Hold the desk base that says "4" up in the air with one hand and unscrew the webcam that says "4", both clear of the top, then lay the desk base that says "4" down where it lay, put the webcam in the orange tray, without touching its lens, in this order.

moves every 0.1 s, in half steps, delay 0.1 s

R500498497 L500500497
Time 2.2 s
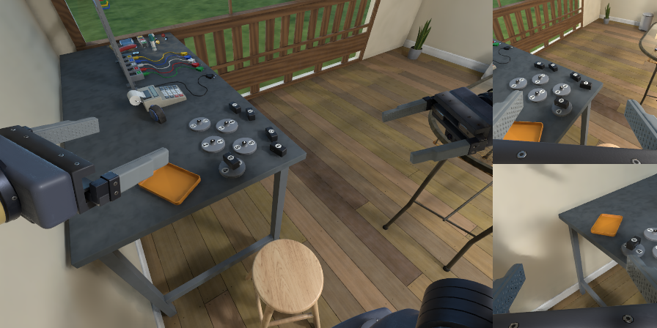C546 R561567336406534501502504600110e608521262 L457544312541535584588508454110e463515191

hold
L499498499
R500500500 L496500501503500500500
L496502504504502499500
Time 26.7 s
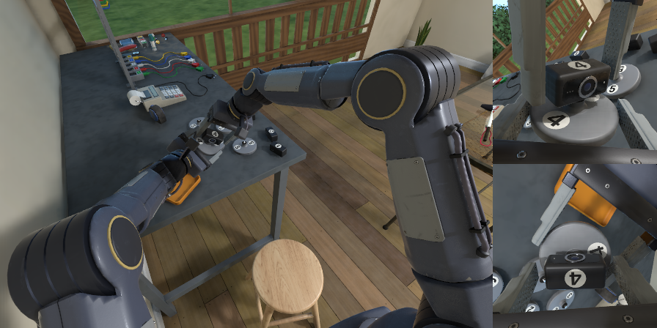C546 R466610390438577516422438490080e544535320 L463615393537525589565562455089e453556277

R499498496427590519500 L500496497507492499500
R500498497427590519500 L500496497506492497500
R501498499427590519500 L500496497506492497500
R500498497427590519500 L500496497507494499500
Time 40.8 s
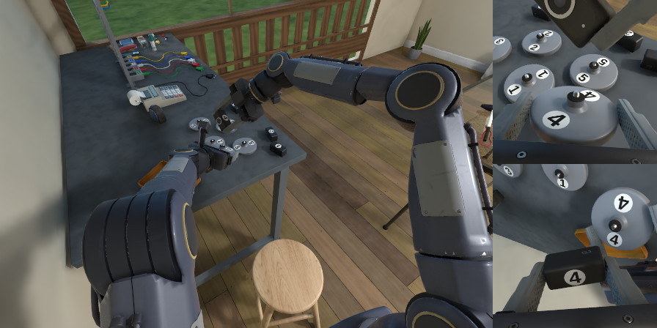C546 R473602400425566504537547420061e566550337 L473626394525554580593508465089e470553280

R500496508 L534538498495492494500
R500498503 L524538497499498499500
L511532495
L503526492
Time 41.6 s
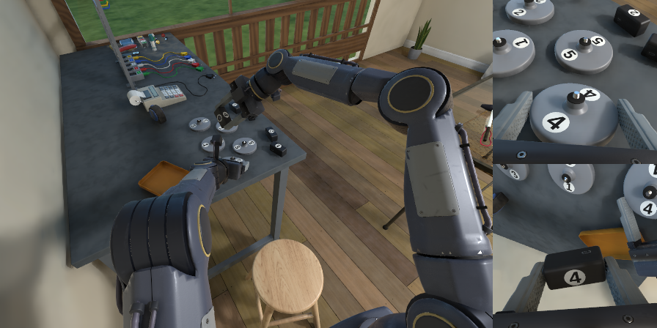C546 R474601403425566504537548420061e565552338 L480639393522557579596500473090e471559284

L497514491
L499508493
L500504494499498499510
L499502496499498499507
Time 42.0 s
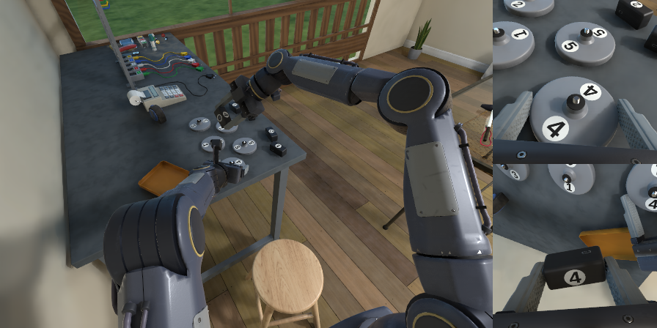C546 R474602403425566504537548420061e565552338 L480642392523557579596500473090e469560284

L499500496499500501500
hold
hold
L502500496
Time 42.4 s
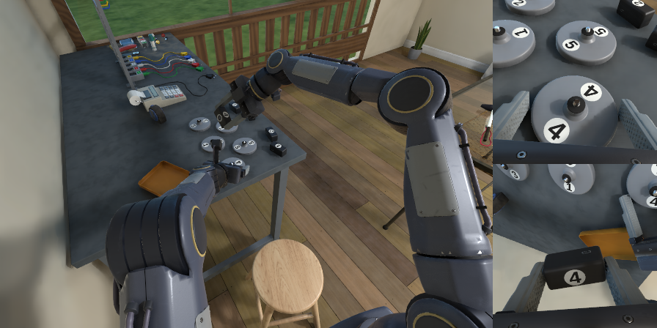C546 R474602403425566504537548420061e565552338 L479642392522558579596500473097e469560284

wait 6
R499496496
hold
hold
hold
L500482492500500500509
L498464483e509470486
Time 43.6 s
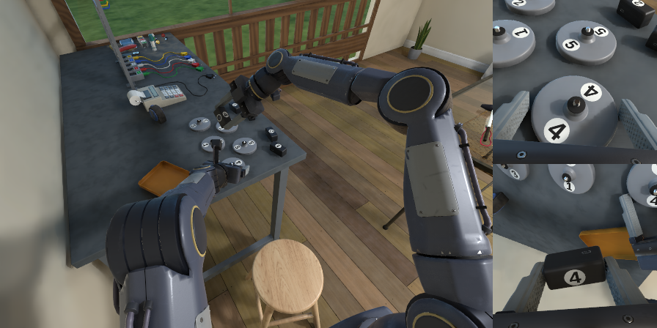C546 R473601403425566504537548420061e565552338 L479642392522558579596500473097e469560284

L495448466e499450473
R497498494 L493446443e483438458
R489504488496508496500 L490454416e469432447
R479512478492516491500 L488464393499498499500e479426437
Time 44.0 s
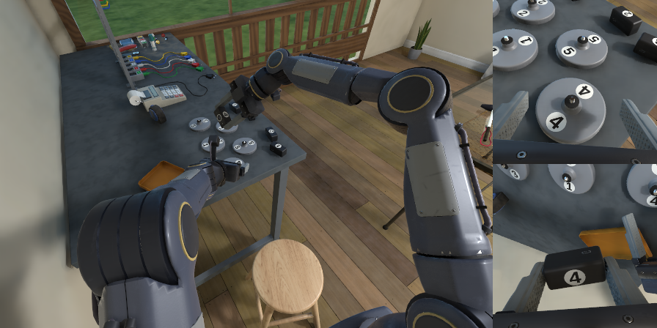C546 R473601403425566504537548420061e565552338 L479633385522558579596500473106e468550278

R467520468488526487500 L475468386497494500500
R459530459484534482500 L465468387496490501500
R448538450478542477500 L457468390493486501500
R441542443475550474500 L453470391490484501500
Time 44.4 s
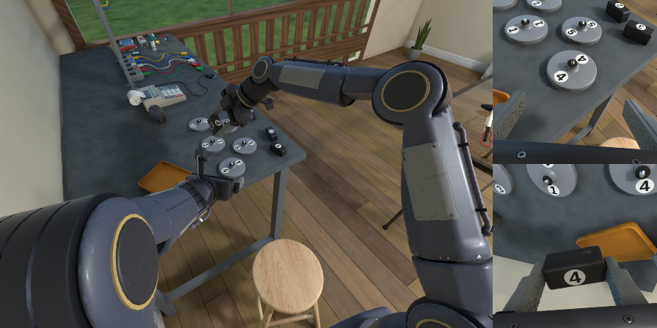C546 R467606397432573510526536411061e558547334 L473626363518559579597500478106e467533263

R437544439475552474500 L452470397490484501500
R438544437475552474500 L456472404493484501500
R438546434474552472500 L462474412493486501500
R440544436474552472500 L467480427493488501500
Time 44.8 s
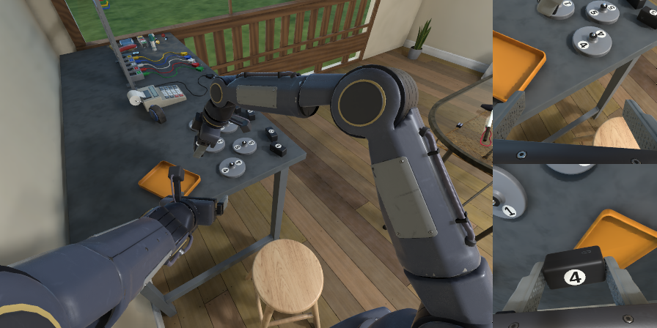C546 R453617384454587516495516401061e537543324 L463619341509564577599499490106e466522246

R440546439475550474500 L474484443494490500500
R448544447478544477500 L484488460496494501500
R463550466485530487500 L491494478
R476554486492516494500 L499498493
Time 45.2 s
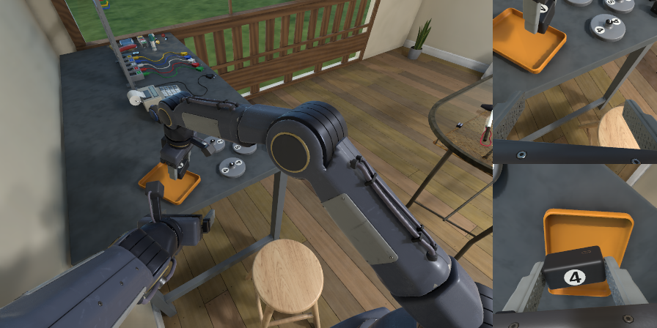C546 R440627372478597512461502408061e514555317 L457616328503567574600499497106e463517233

R486554497
R493546501500502500500
R499534501
R503522500500500500515
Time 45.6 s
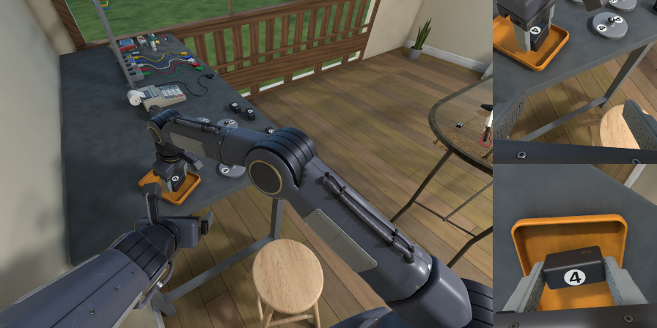C546 R436638370482598510455500411061e508565318 L457616327503567574600500497106e463517232

R503510500
R501502499
hold
hold
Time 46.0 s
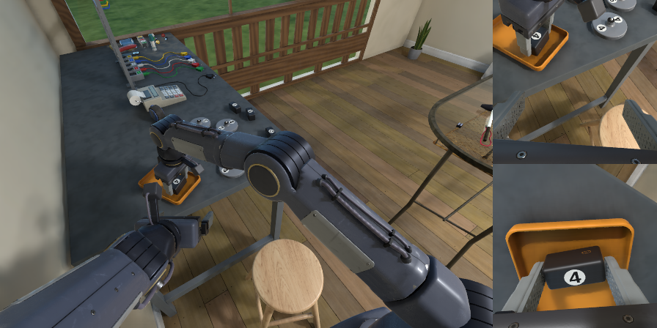C546 R436641370482598510455500411069e508566318 L457616327503567574600500497106e463517232

hold
R503494497
R504480496
R506462495
